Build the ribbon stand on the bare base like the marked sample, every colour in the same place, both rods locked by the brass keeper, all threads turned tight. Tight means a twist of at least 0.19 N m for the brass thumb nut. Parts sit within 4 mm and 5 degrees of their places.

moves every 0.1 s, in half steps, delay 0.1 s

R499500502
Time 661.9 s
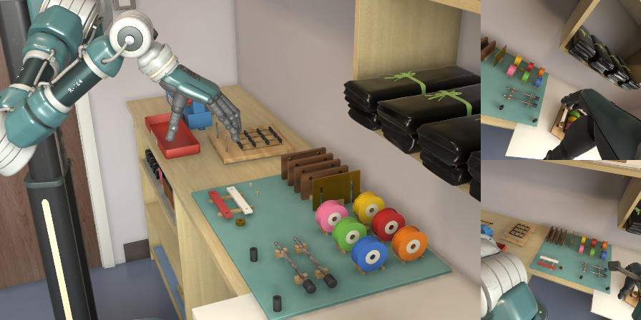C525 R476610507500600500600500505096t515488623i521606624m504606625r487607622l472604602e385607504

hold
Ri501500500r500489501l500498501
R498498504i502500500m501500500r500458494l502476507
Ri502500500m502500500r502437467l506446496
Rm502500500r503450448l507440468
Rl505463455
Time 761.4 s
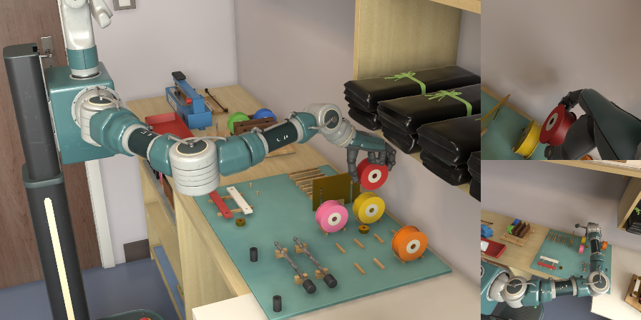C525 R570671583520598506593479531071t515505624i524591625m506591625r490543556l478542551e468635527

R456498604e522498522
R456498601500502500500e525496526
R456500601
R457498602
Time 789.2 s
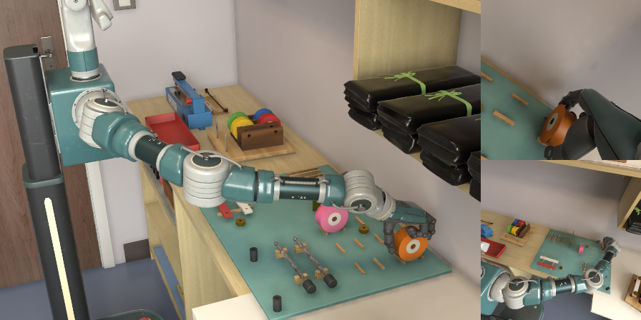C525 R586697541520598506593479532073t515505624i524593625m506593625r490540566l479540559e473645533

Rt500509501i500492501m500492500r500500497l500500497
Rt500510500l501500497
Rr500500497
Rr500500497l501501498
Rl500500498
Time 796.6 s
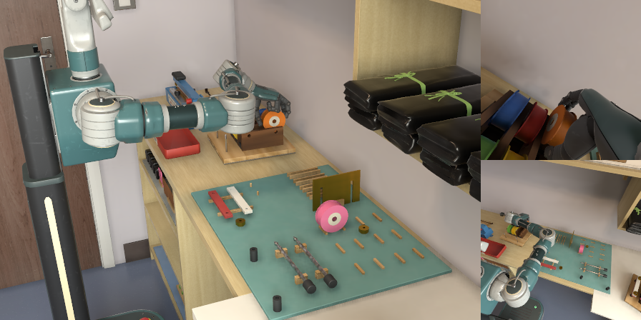C525 R518684710520598506595479525071t515505625i524591625m506591625r490543556l478542551e489641617

R497510501
R497510501
R497510501
R497510501
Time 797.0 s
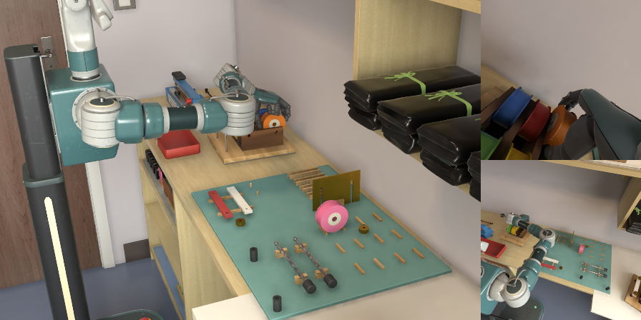C525 R518686710520598506595479525071t515505625i524591625m506591625r490543556l478542551e489642617

R498510499
R498510499
R498510499
R497510501
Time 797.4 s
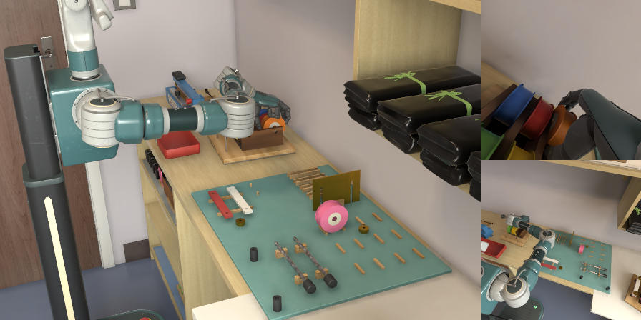C525 R518689710520598506595479525071t515505625i524591625m506591625r490543556l478542551e489644617

R497510501
R497510501
R497508501
R497504501
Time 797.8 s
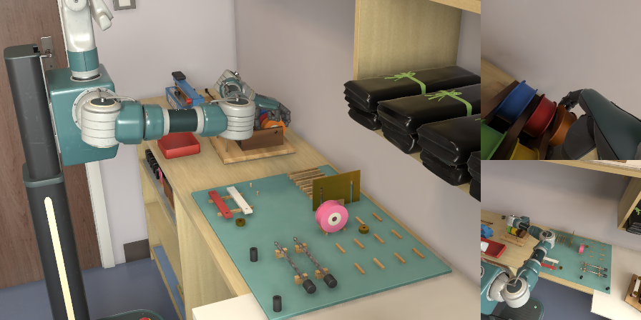C525 R518691710520598506595479525071t515505625i524591625m506591625r490543556l478542551e489645617

hold
R498500499
hold
Rt501507500i499496500m500496500
Rt500502500i500499500m500499500
Rt500499500i500501500m500501500
Rt500499500i500501500m500502500
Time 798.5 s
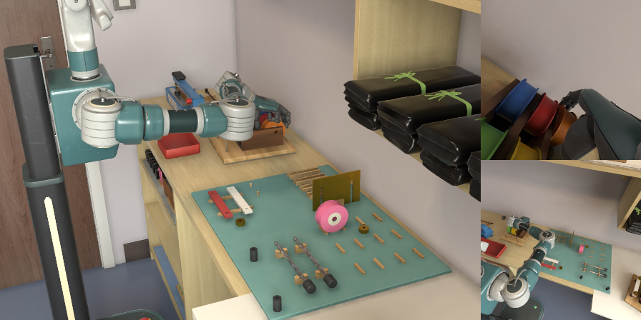C525 R518692710520598506595479525072t515504624i523591625m506591625r490543556l478542551e489646617

Rt500498500i500502500m500502500
Rt500498500i500503500m500503500
Rt500497500i500503500m500502500
Rt500497500r500498503l500499503
R497496501r500497504
R496482500r500498507l501498506e502484501
R492468498l501499503
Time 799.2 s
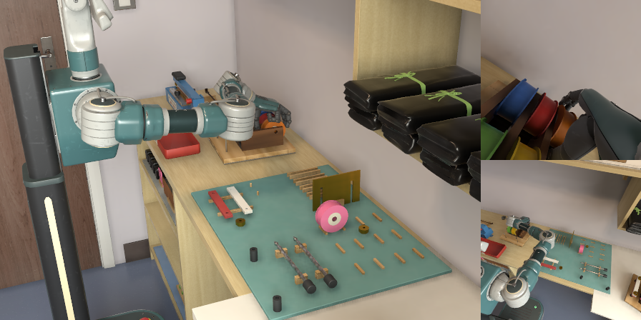C525 R518692710520598506595479525081t515499624i524595625m506595625r490541559l478541553e489646617

R490464497r500500504l500500503
R492472498l500500502
R496482500r500500502
hold
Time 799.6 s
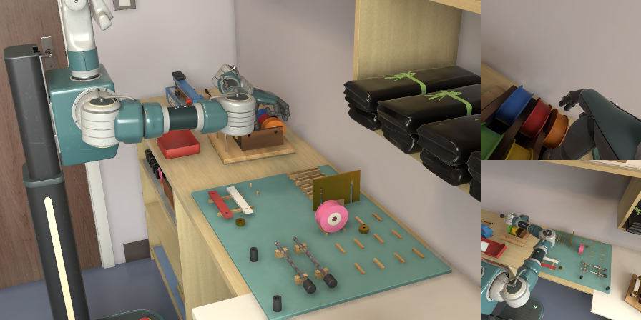C525 R517685709520598506595479525081t515499624i524595625m506595625r490540564l478540557e489642617

Rl501500501
Rr500500501
hold
R497502501l500499501
Re499496502
Re499490502
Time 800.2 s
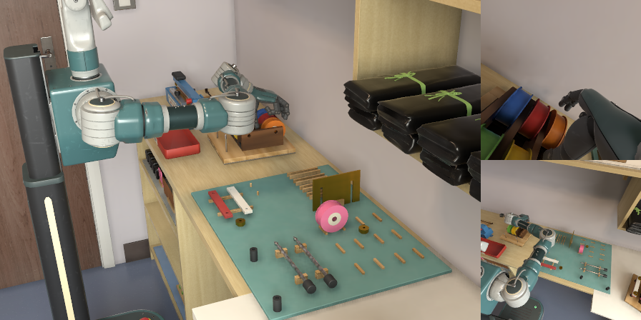C525 R517685709520598506595479525081t515499624i524595625m506595625r490540566l479539559e489641617

Re497488501
Re497490501
Re497486501
Re496486503
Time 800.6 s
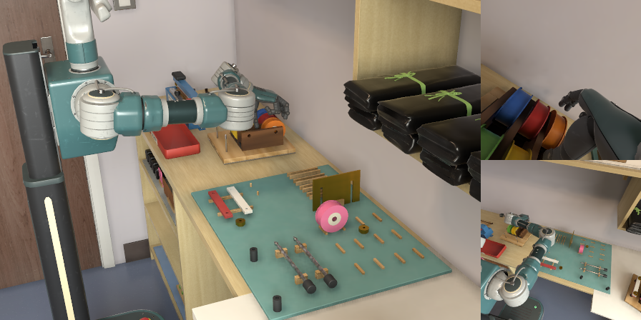C525 R517685710520598506594479525081t515499624i524595625m506595625r490540566l478539560e489639617

Re495482502
Re495482502
Re495482502
Re494480504
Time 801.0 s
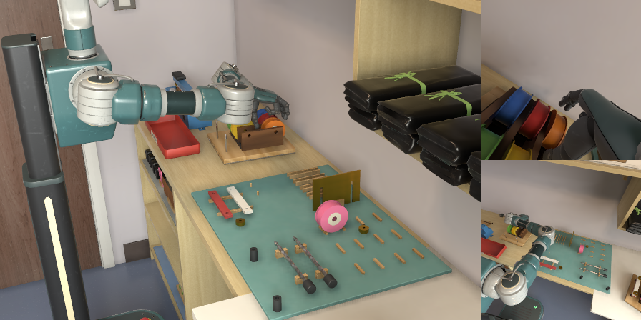C525 R517685709520598506594479525081t515499624i524595625m506595625r490540566l478539560e488635617

Re494480504
Re494482504
R497500501e494484504
Re494484504
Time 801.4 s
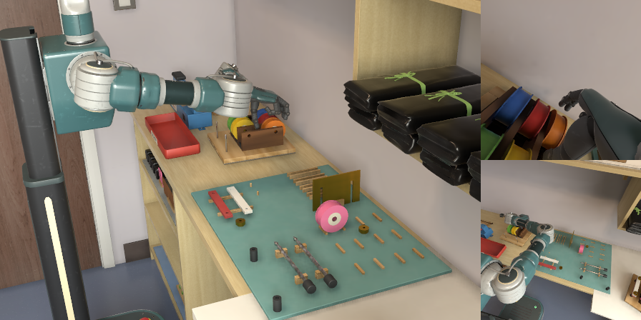C525 R517685709520598505595479525081t515499624i524595625m506595625r490540566l478539560e487630618

Re494484504
R497498501e496488504
Re496490503
hold
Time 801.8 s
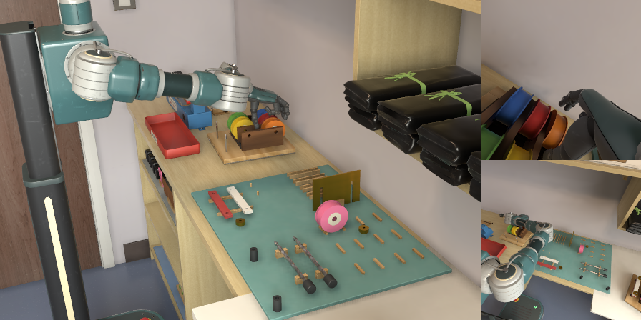C525 R517685710520598506594479525081t515499624i524595625m506595625r490540566l478539560e486627618

Re497496501
R498498499
hold
hold
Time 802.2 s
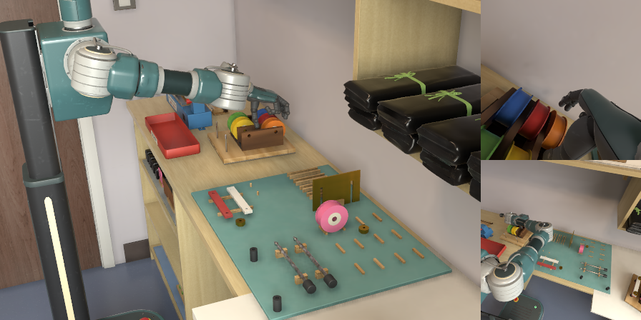C525 R517685710520598506594479525081t515499624i524595625m506595625r490540566l478539560e486626618

R500482491t500499500m500501500
R503468477
R509474446
R516488416500498500500e526488419
